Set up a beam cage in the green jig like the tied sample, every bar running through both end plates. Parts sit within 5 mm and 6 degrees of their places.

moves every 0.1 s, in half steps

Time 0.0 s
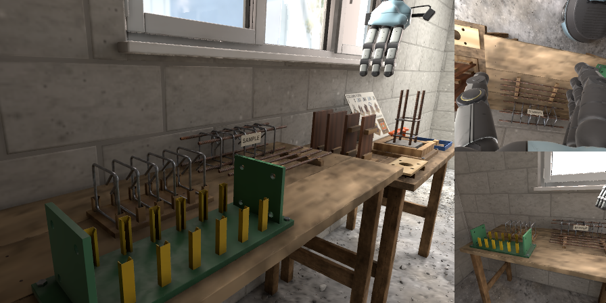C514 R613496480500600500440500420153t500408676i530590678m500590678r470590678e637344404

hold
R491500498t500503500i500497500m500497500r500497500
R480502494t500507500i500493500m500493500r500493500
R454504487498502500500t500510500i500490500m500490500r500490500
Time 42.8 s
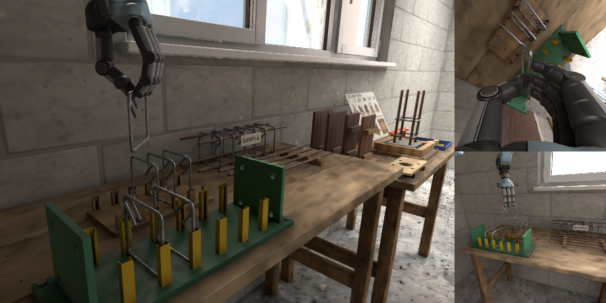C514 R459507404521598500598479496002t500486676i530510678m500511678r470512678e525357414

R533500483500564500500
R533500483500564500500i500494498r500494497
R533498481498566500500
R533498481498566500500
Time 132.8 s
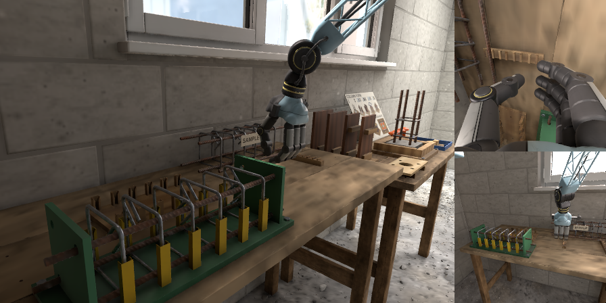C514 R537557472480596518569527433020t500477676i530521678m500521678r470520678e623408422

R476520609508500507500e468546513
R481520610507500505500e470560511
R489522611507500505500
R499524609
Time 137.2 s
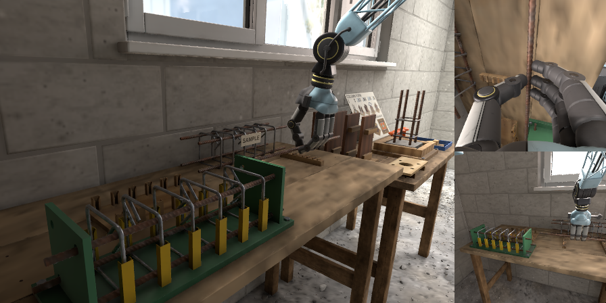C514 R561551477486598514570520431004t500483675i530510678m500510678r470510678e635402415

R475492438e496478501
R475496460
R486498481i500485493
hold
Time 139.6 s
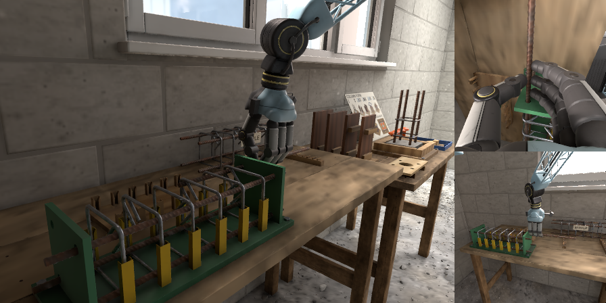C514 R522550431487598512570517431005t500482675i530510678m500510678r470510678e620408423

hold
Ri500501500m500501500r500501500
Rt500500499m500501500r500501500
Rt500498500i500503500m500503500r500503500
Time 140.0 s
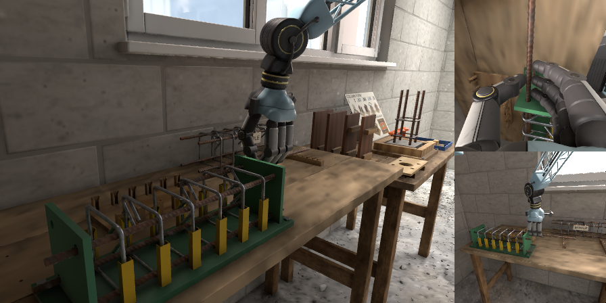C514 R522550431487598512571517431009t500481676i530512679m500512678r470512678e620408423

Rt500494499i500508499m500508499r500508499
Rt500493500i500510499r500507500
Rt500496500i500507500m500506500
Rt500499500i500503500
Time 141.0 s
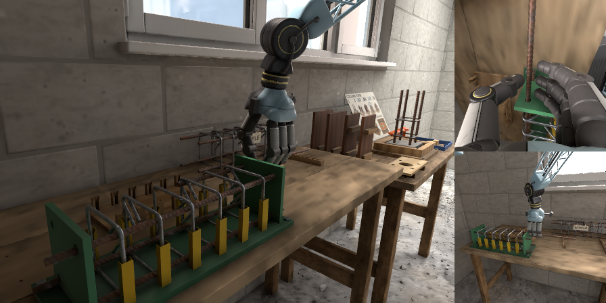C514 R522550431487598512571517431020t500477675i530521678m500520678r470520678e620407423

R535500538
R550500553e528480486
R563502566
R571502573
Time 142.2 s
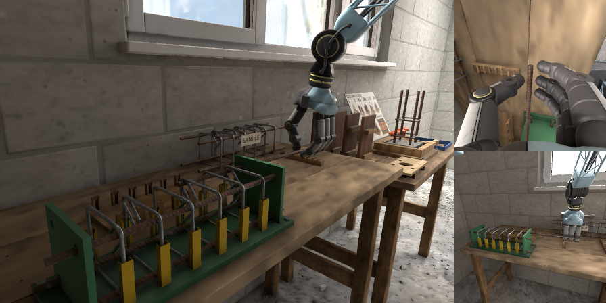C514 R559551470487598511571517431020t500477675i530520678m500520678r470520678e633400415

R511498514
R503498503
R500500500
hold
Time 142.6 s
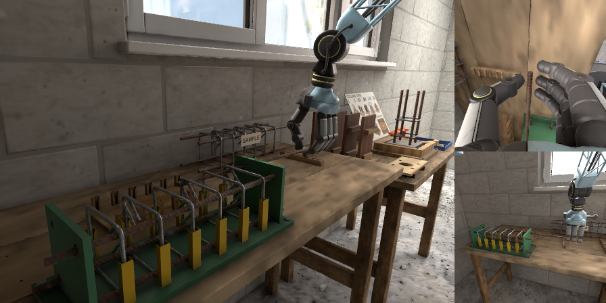C514 R561551472487598511571517431020t500477675i530520678m500520678r470520678e634400415

Ri500499500m500498500r500498500
R497500497t500504500i500495500m500495500r500495500
R495502497
R495502497i500495500m500495500r500495500
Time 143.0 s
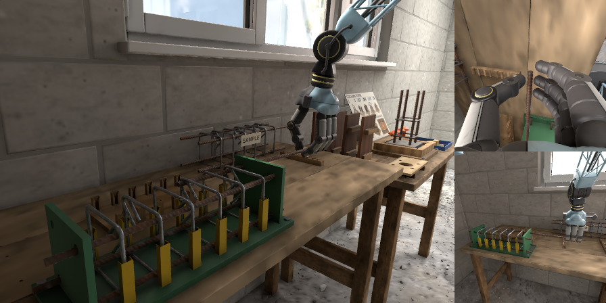C514 R560552471487598512571517431013t500480675i530517678m500516678r470516678e633400415

Rt500504501i500495500m500495500r500495500
Rt500504501i500495500m500495500r500495500
Rt500504500i500495500m500495500r500495500
Rt500500499i500495500m500499500r500499500
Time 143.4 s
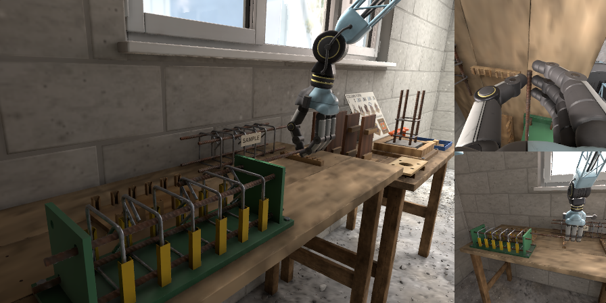C514 R560552471487598512571517431007t500482676i530511678m500512679r470513679e633400416

Rt500499499i500495500
Rt500506498i500498499m500496498r500496498
Rt500517494i500495497m500491497r500491497
Rt500526489i500491495m500486495r500486495
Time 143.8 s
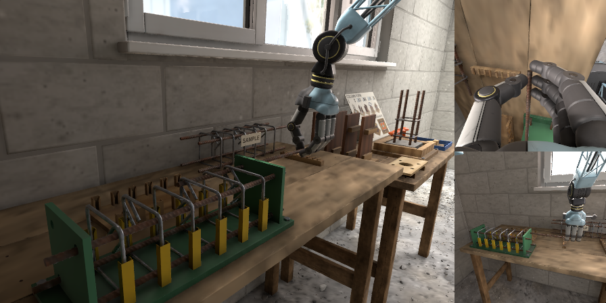C514 R560552471487598512571517431005t500484675i530506676m500512679r470513678e633400416

Rt500526487i500490495m500484493r500485493
Rt500523488m500482492r500483492
Rt500522489m500480492r500481492
R498498498i500499500
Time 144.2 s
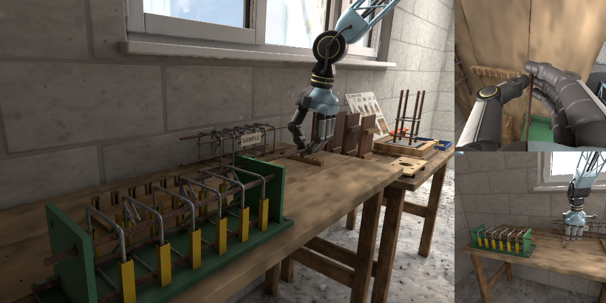C514 R560552471487598512571517432003t500487674i530498672m500514679r470513679e633400416

R492498490t500521490m500480491
R481496479
R469496468
R460494457e487494507
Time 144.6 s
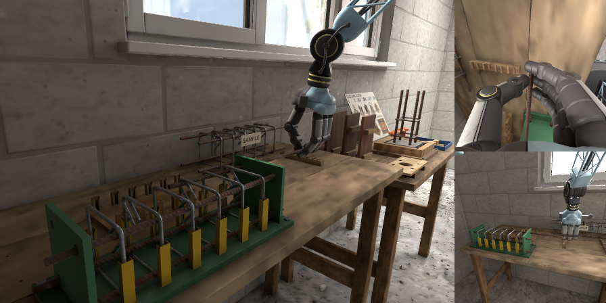C514 R556551466487598512571517432003t500487675i530498673m500514679r470513679e632398416

R450496445e487494507
R440496439e484500510
R433498435e478508513
R432500431e478516513
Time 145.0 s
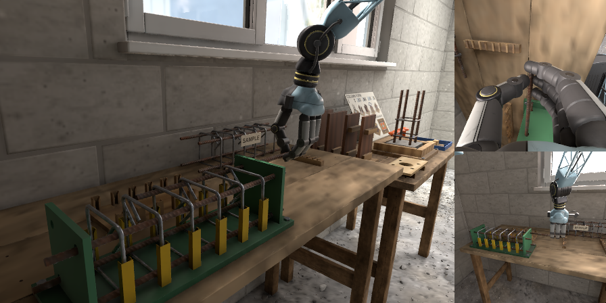C514 R544550454488598512571517432003t500487675i530498673m500514679r470513679e628398418

R434502428e478520513
R432502431e480524512
R432502433
R437502436
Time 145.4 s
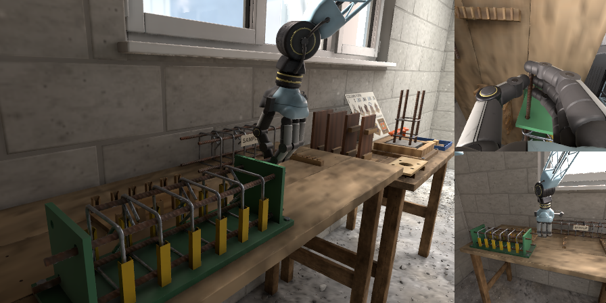C514 R530550440487598512571518432003t500487675i530498673m500514679r470513679e623402421

R448504446
R461504459
R473504471t500520491m500479491r500480491e495524503
R479506478e497520505
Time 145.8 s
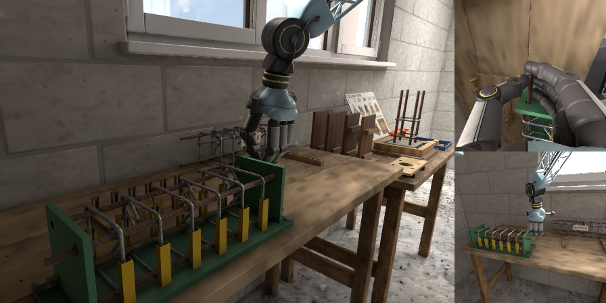C514 R523550432487598512571518432003t500487675i530498673m500514679r470513679e619406423

R489506488
hold
hold
hold
Rt500510496m500489496r500490496
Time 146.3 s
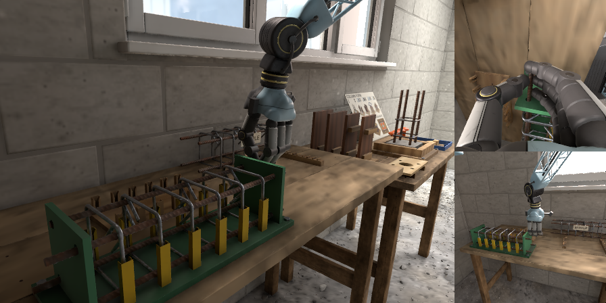C514 R522550431487598512571518432003t500487675i530498673m500514679r470513679e618406423

Rt500501500m500499500r500499500
Rt500499500i500501500m500501500r500501500
hold
Rt500500499i500502500m500501499r500501499
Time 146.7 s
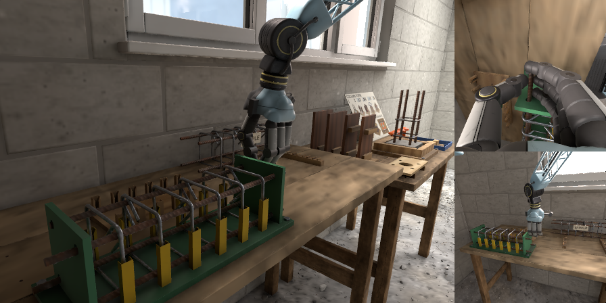C514 R522551431487598512571517432007t500485675i530498673m500515680r470515679e618407423

Rt500499499i500502500
Rt500495499i500507501m500505499r500505499
Rt500492500i500518503m500506499r500506499
Rt500492501i500517505m500504500r500504500
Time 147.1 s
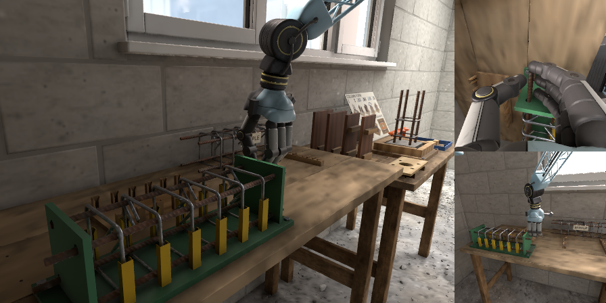C514 R522551431487598512571517431017t500480675i530509674m500520678r470519678e619407423

Rt500496501i500513504
R505498505t500500501i500507503
R513498514
R529496529
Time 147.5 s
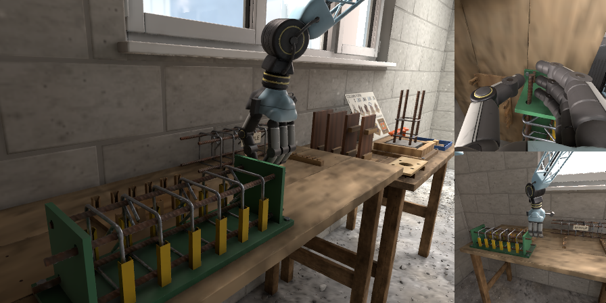C514 R524550433487598512571517431019t500478676i530518678m500520679r470520679e619406423

R544496546m500499499
R549496555i500501500e522472489
R538496555e518482490
R515498544e502490500
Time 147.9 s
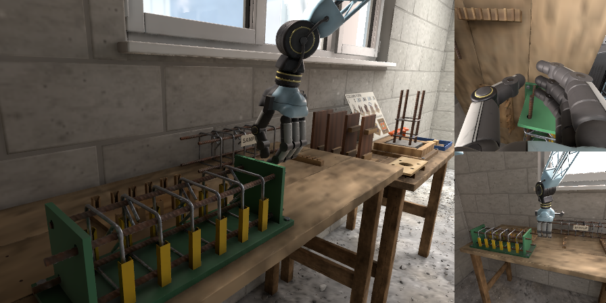C514 R532550444487598512570517431018t500478676i530519678m500519678r470520679e623401421

R489500527e485496507
R471496506e478502511
R463502479
R465498469
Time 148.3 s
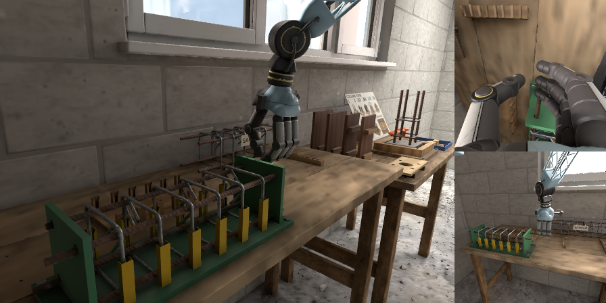C514 R526549443487598511571517431018t500478676i530519678m500519678r470520679e619402423

R469500468r500499499
R479500478
hold
hold
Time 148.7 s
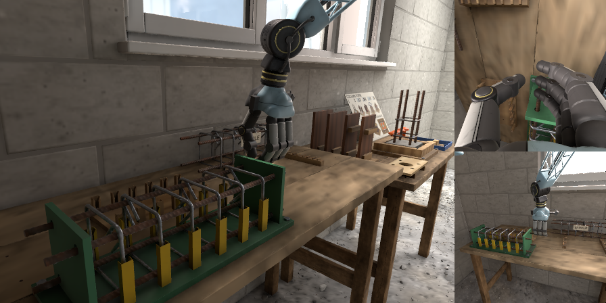C514 R523549440487598512571517431018t500478676i530519678m500519678r470519678e617403424

hold
R508498507t500496500i500504500m500504500r500504500
R518496517t500493500i500507500m500507500r500507500
R535492529t500490500i500510500m500510500r500510500e520484490
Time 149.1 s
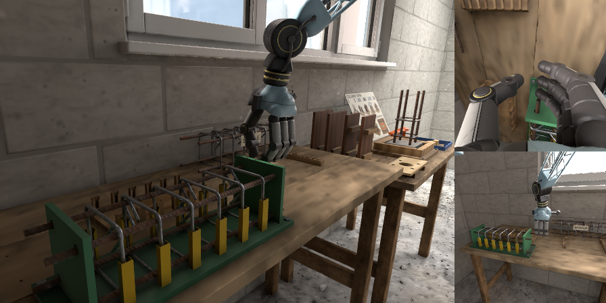C514 R525549442487598512571517431026t500475676i530524678m500524678r470523678e618402424

R549484539498500498500t500488500i500511500m500511500r500512500e526474486
R563466536495500495500t500487500i500512500m500512500r500512500
R569448528492500491500t500487500i500512500m500512500r500512500
R573440517490500490500t500487500i500512500m500512500r500512500
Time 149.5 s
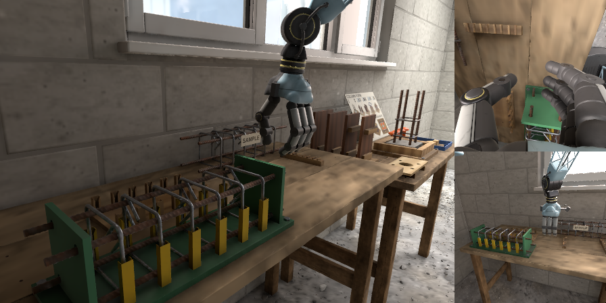C514 R536543448490599509571513431050t500463676i530536678m500536678r470536678e622393420

R572436513490500490500t500488500i500512500m500512500r500512500e524434477
R568438510490500490500t500488500i500511500m500512500r500512500e529444473
R559446508490500490500i500508500m500508500r500508500
R540462506492500491500
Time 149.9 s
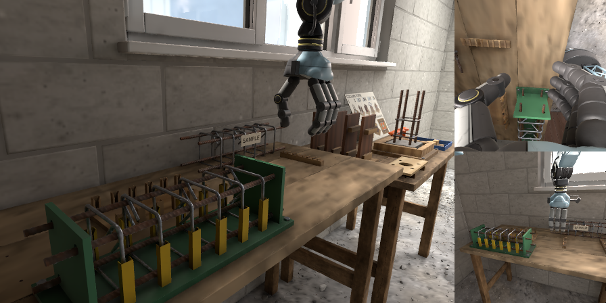C514 R552529450498600501572502430077t500449676i530549678m500549678r470550678e628380415

R526476505495500495500
R513490501
hold
hold
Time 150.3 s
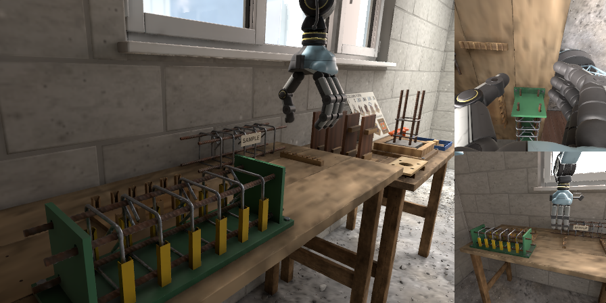C514 R554527451499600500572500430079t500448676i530550678m500550678r470550678e629378414

R498500498
hold
hold
hold
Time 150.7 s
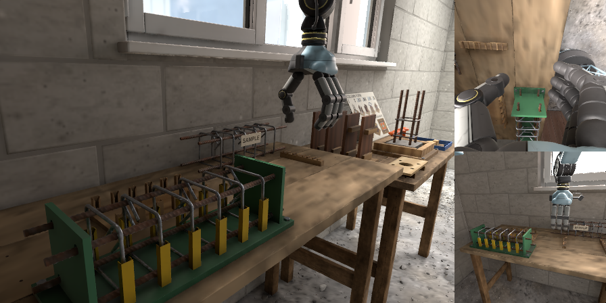C514 R554527451499600500572500430079t500448676i530550678m500550678r470550678e629378414

hold
hold
hold
hold
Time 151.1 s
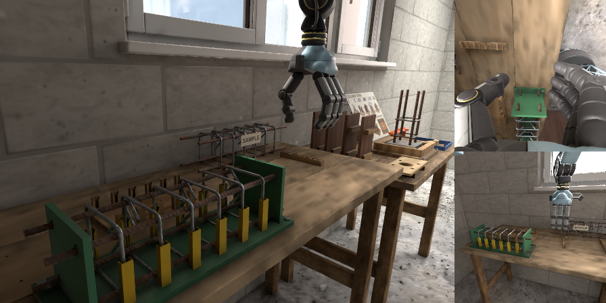C514 R554527451499600500572500430079t500448676i530550678m500550678r470550678e629378414

done
